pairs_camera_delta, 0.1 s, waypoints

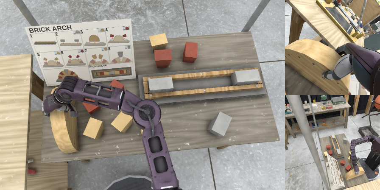R -325 66 970, 1 33 95, -98 20 -5, 49, tips 15 8 105, 18 70 105, 4 70 105, -11 70 102, -23 74 92. Base. Camera 1873, 0 -32 -95

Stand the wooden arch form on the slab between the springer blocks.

position x=+1 y=-10 z=-30 rotation rx=+0.2 ry=-0.3 rz=+0.3 grip=-15 thumb thumb_x=+2 thumb_y=+44 thumb_z=-15 index index_x=-1 index_y=-26 index_z=-6 middle middle_x=+0 middle_y=-14 middle_z=-3 ring ring_x=+0 ring_y=-6 ring_z=-1 little little_x=+0 little_y=-1 little_z=+1 | base forward=+0 left=+0 turn_left=+0.0
